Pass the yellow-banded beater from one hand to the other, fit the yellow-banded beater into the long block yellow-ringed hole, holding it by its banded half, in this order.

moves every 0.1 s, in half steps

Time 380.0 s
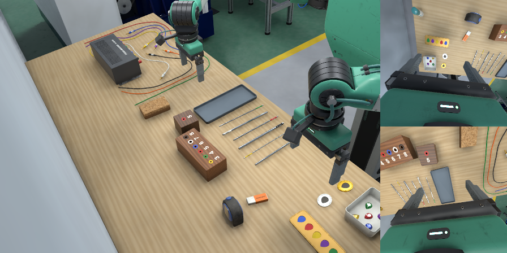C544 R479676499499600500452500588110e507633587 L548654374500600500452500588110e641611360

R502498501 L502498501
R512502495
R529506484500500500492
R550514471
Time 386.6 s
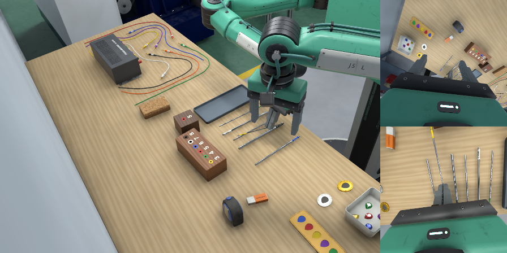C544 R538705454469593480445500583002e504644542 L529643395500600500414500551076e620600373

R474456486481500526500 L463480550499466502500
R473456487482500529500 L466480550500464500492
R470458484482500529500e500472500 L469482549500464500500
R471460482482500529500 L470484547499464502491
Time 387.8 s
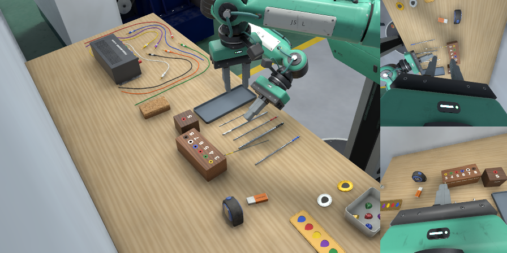C544 R519684444428550452445500584000e505634541 L511636423500600500402500480034e600591394

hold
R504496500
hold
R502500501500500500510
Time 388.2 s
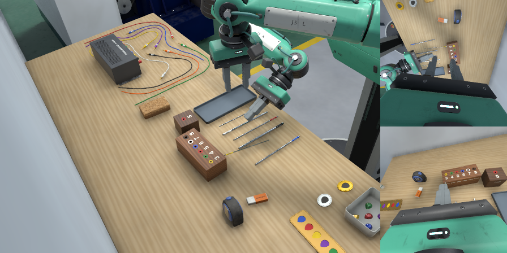C544 R519684444428550452445500584000e505634541 L511636423500600500402500480034e600592394

R506510506503500495506
R513522509508500489503
R520536513512500482500
R523548517516500475509e496516507
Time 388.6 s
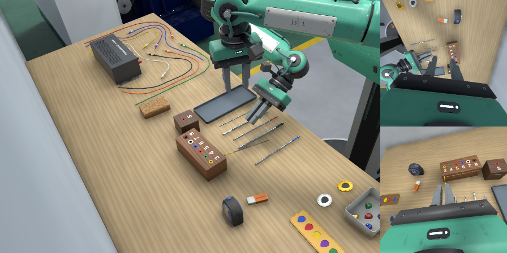C544 R522690446433560456445500584015e505636542 L511636423500600500402500480034e600592394

R524554518518500471500
R523552517518500471503
R522552514520498472500
R518548512520498472500
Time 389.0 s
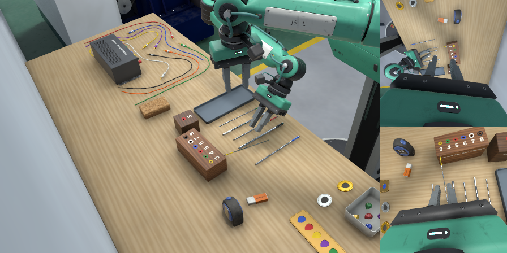C544 R526702449448578466444500583018e504640543 L511636423500600500402500480034e600591394

R517546511519500469500e499518502
R513542509519500469500e499516502
R511538506518500471500e499516497
R507534504516500475500
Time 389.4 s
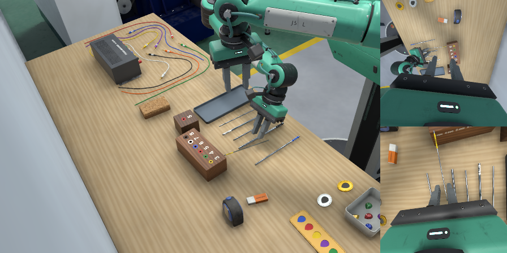C544 R528711450467592478445500583018e504644543 L511636423500600500402500480034e600592394

R504528502512500482500
R502526501508498489500
R502518501506498494500
hold
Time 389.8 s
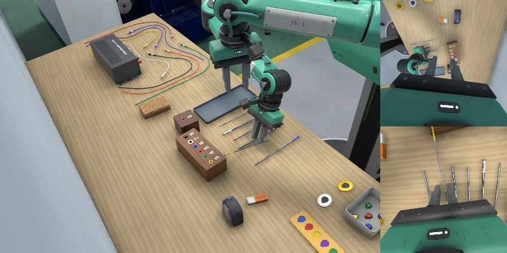C544 R528716451475595483444500583018e504647542 L511636423500600500402500480034e600592394

hold
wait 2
R496512498
R494526494
R494528494
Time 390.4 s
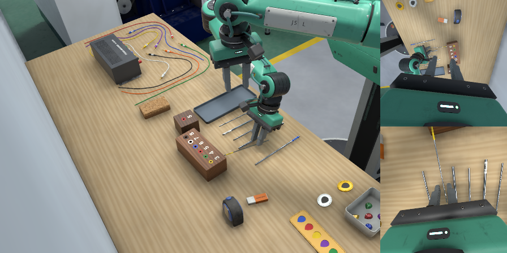C544 R528719450475595483444500583018e505649542 L511636423500600500402500480034e600592394

R495522497
R498512499
hold
hold
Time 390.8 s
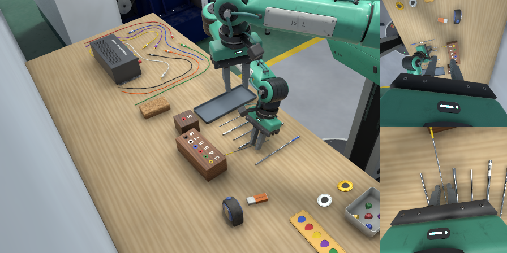C544 R527722449475595483444500583018e505651541 L511636423500600500402500480034e600592394

R502498501500502500482
hold
hold
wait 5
R503498499
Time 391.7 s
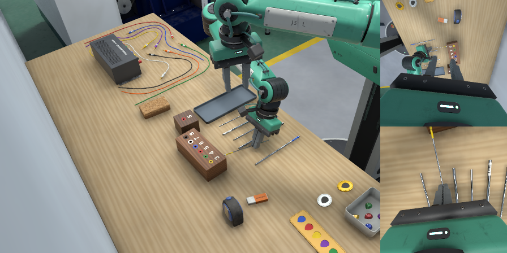C544 R527722449474595483445500583001e505651541 L511636423500600500402500480034e600592394

hold
hold
hold
R502480501 L500496504500496500496
R500460500496500503500 L497496510500494500500
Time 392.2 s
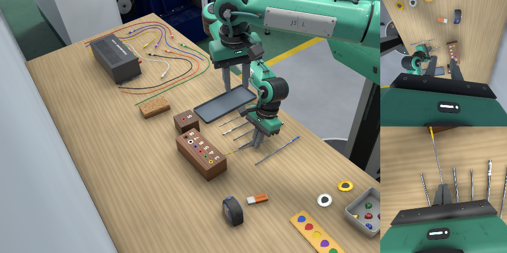C544 R527721449475595483445500583001e505651541 L511636423500600500402500479029e600592395

R495442497491500513500e498464504 L494494515500492500500
R489434494485500524500 L493494517500488500500
R484432491481500531500 L493494517500488500500
R481434489480500532500 L493496517499488502500
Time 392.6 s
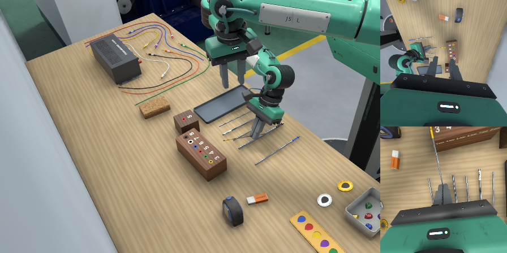C544 R525708448461588474445500583001e504643543 L509635426500600501404500472030e598591397

R480436487480500532500 L494498515499488502500
R480440487478500531500e501474503 L496498516500488500500
R478444486478500531500e502476501 L496498516500490500500e487498516
R476446485481500531500e501482498 L496498516500490500500
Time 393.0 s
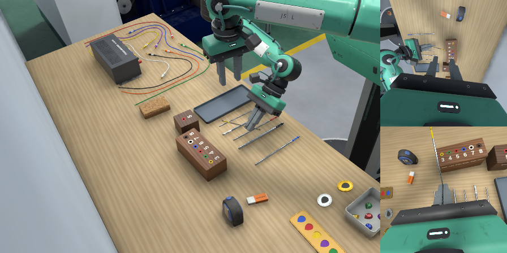C544 R520695445442571461445500583001e505637543 L507635429500600500407500463030e596591400

R476448485480500532500e502484496 L499498515500488500500
R476454485478500531500 L499502513500488500500
R476456485478500531500 L499500515499488502500
R476458485480502532500 L499500515499488502500
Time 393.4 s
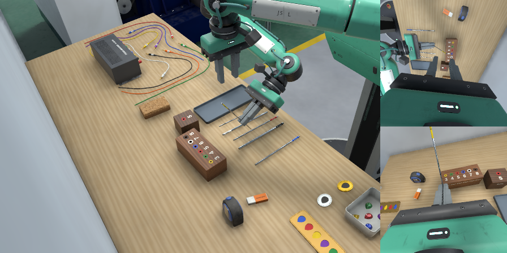C544 R514685441428549452445500583001e505635542 L506635432500600500411500455030e595591403

R476462485480502532500 L501502514500490500500
R476466485478500531500e501498489 L502502513500490500500
R478472486478500531500 L501504514500488500500
R480474487481500531500 L503504515500488500500
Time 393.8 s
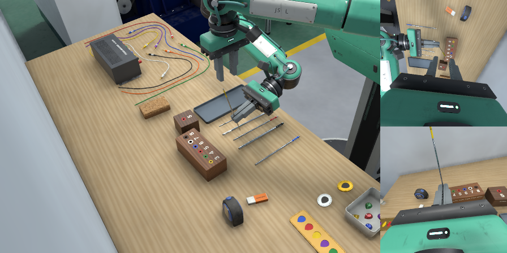C544 R509677438419523447445500584002e505635540 L506636435500600500415500448030e594589404

R483480489483500527500 L503504511
R487484491485500524500
R491490495489500517500 L504498502
R496492498492500511500e502502492
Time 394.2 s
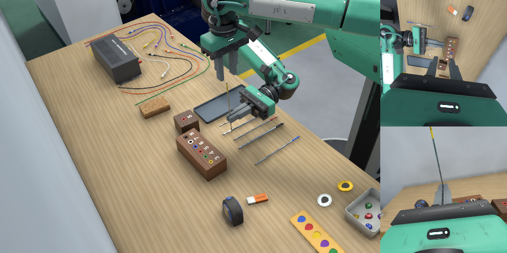C544 R505674436416503445445500584002e506638538 L506637436500600500416500445030e594589404

R500496500 L504498502
hold
hold
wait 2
L504498500
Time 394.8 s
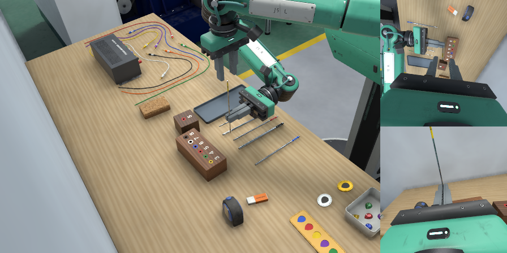C544 R505674436416500445445500584002e506637537 L506637437500600500416500445030e594589404

L506496501
hold
L504498502
hold
hold
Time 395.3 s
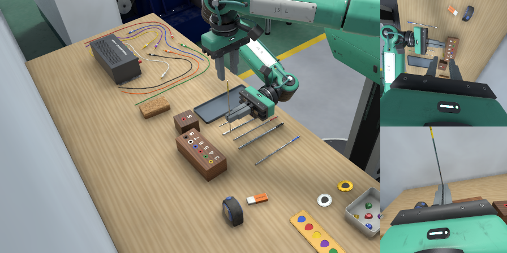C544 R505674436416500445445500584002e506637537 L507637437500600500416500446030e595589404

L501518503500500500497
L502540505
L502560505500500500497
L501570503500500500496e490526490
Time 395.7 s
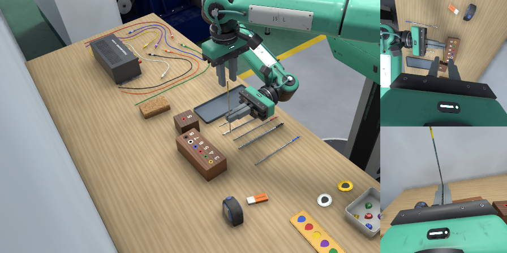C544 R505674436416500445445500584002e506637537 L506644438500600500416500445024e593592402

L502564501
L504546502
L504528502
L504514502
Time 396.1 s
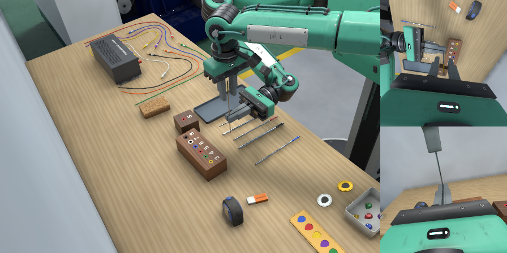C544 R505674436416500445445500584002e506637537 L506655438500600500416500445023e592596400

L502504501
L502500501
L502498501500500500477
hold
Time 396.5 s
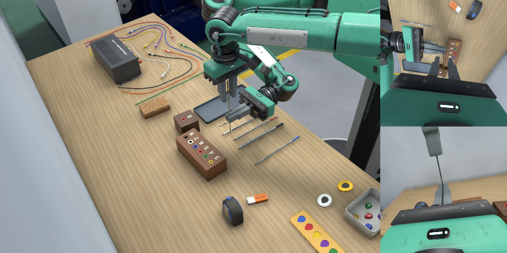C544 R505674436416500445445500584002e506637537 L506656438500600500416500445012e592596400

hold
hold
hold
hold
R503498499500500500528
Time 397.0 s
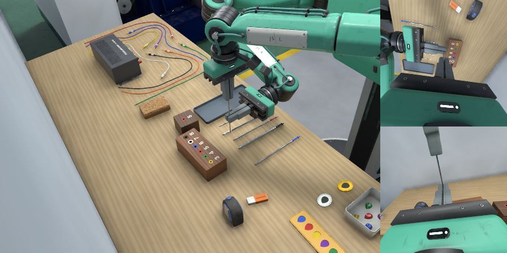C544 R505674436416500445445500584002e506637537 L506656438501600500416501446002e592596400

hold
hold
hold
R504498505 L501498498
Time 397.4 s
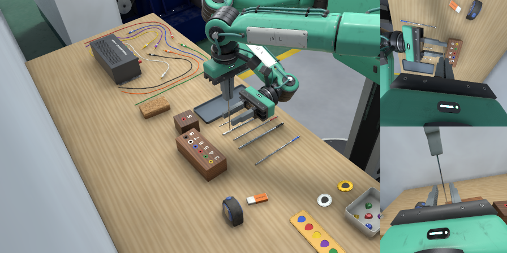C544 R505674435416500445445500584030e506637537 L506656438500600500416500446002e592596400

R517494511 L490500492
R531492519 L475502484
R542490528e500494500 L455506470
R547488530 L439514457
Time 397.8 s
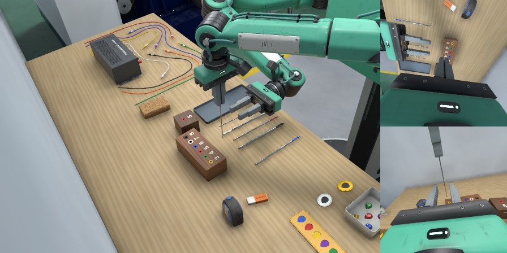C544 R512673440416500445445500584030e506637537 L498657433501600500416501446002e589599402

R549488531 L437530456
R545490530e500502496 L444544460e456552535
R538490526e500496496 L461550472
R531492519 L479548484
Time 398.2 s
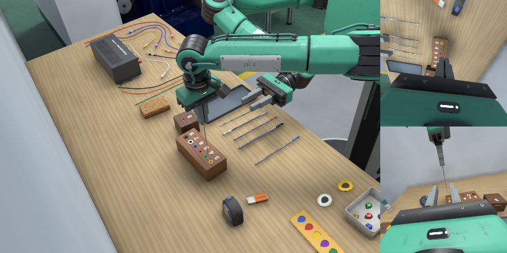C544 R520671446416500445445501584030e506636536 L487667425501600500416501445002e580609408

R523494513 L492538493
R515496506 L499526497499500502500
L501512498
R504498502
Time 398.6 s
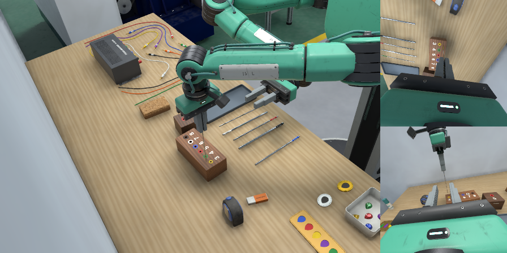C544 R523670447416500445445501584030e506637536 L487672424500600500416500445002e579612407

L504498502
hold
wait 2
L505498503
L508502507
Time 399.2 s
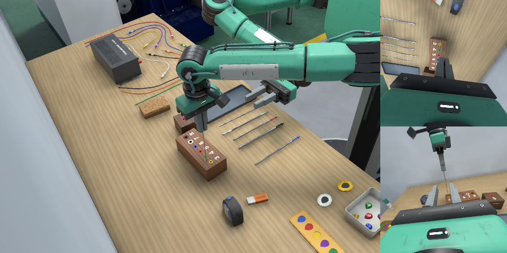C544 R523670447416500445445501584030e506637536 L487672425500600500416500445002e579612407

L510504508
L510504508
L510502508
L509502509
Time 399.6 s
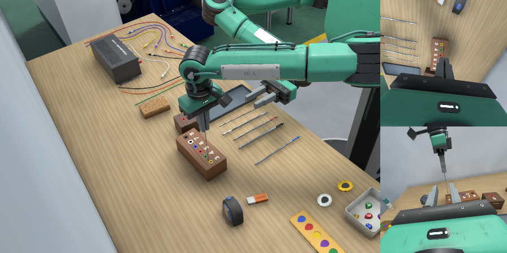C544 R523670447416500445445501584030e506637536 L488674427500600500416500445002e580612406

L509504509
L509504509
L508504507
L508504502
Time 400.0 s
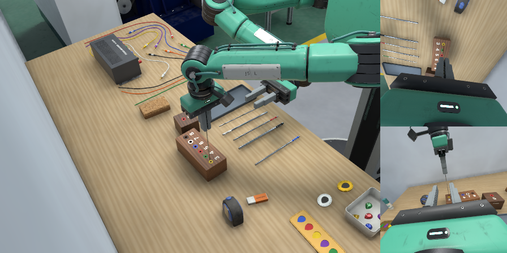C544 R523670447416500445445501584030e506637536 L489675428500600500416500445002e580611405

L507508499
L505510498
L504510497
L503508499
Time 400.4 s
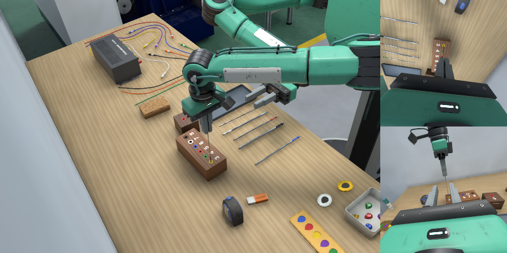C544 R523670447416500445445501584030e506637536 L490677428500600500416500445002e581612404

L504510502
L504510502
L502510501
L502510501
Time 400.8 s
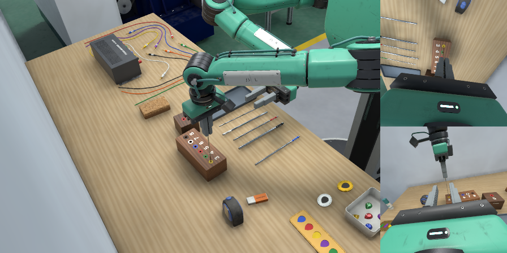C544 R523670447416500445445501584030e506637536 L490680428500600500416500445002e580614404

L504510502
L504508500
L504508500
L502510501
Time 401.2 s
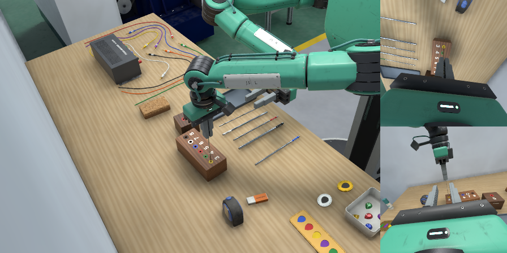C544 R523670447416500445445501584030e506637536 L490682428500600500416500445002e580615403

L502510501
L502510501
L504510502
L504510500
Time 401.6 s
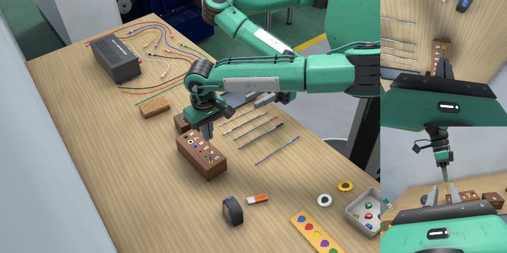C544 R523670447416500445445501584030e506637536 L490685428500600500416500445002e580616403

L503508499e495506509
L502508501
L504508502
L502508501
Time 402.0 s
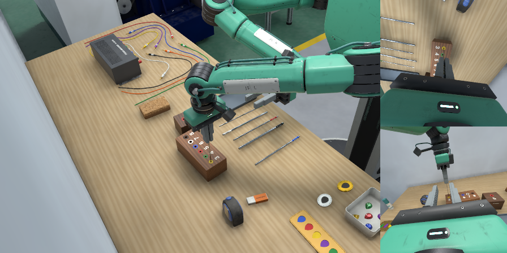C544 R523670447416500445445501584030e506637536 L490687428500600500416500445002e580617404

L503510499
L503510499
L504510502
L504510502
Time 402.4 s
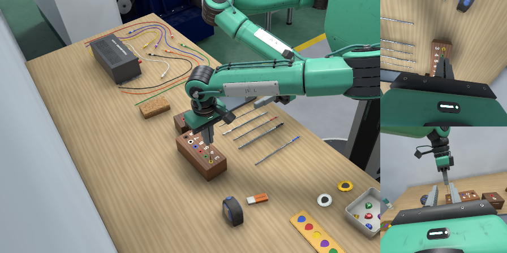C544 R523670447416500445445501584030e506637536 L490689428500600500416500445002e580618404

L504512502
L502518501
L502500501
hold
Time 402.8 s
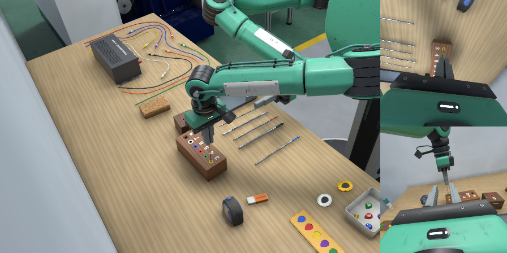C544 R523671447416500445445501584030e506637536 L490689428500600500416500445002e579618404

hold
hold
hold
hold
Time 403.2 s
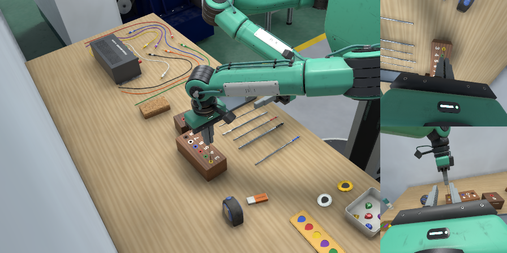C544 R523670447416500445445501584030e506637536 L490689428500600500416500445002e580618403

L503500499500500500538
hold
hold
hold
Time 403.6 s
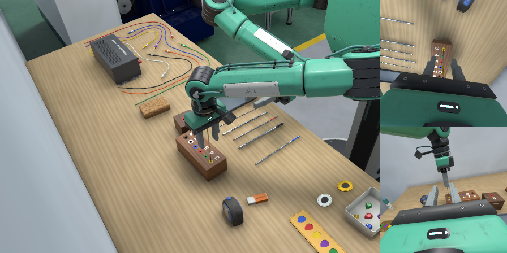C544 R523670447416500445445501584030e506637536 L490689428500600500416500445040e580618403

L502486501
L502468501
L504444502
L504422502
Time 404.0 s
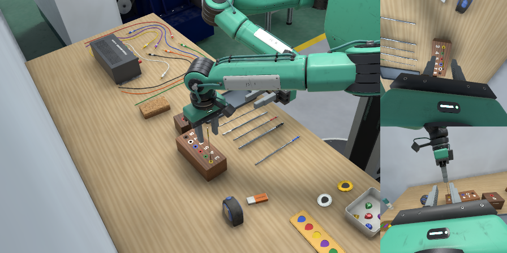C544 R523670447416500445445501584030e506637536 L490681428500600500416500445040e580616404

L502412501e501466519
L504414502e499466522
L504426502e498476520
L504444502e496486516
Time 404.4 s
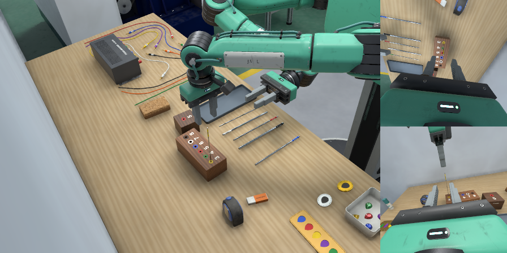C544 R523670447416500445445501584030e506637536 L490664428500600500416500445040e582608407

L503464499
hold
hold
hold
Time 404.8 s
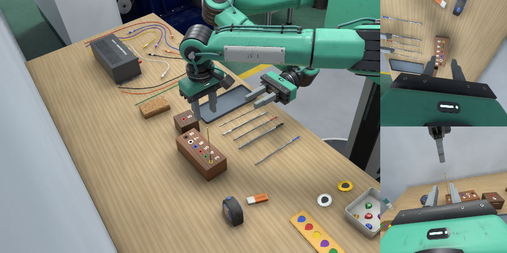C544 R523670447416500445445501584030e506637536 L490661428500600500416500446040e582606407

hold
hold
hold
hold
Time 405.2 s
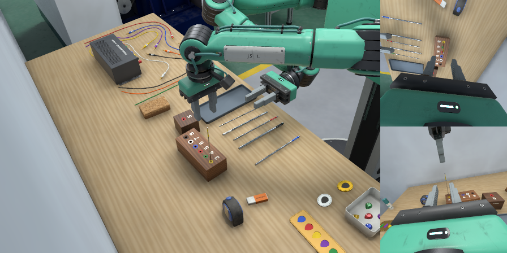C544 R523670447416500445445501584030e506637536 L490661428500600500416500446040e582606407

hold
hold
hold
hold
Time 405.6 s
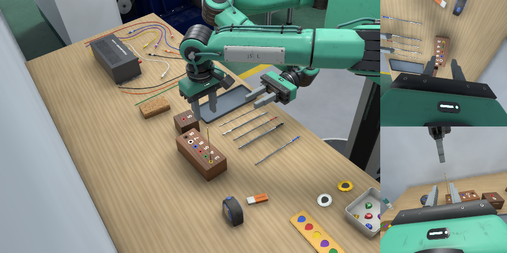C544 R523670447416500445445501584030e506637536 L490661428500600500416500446040e582606407

done
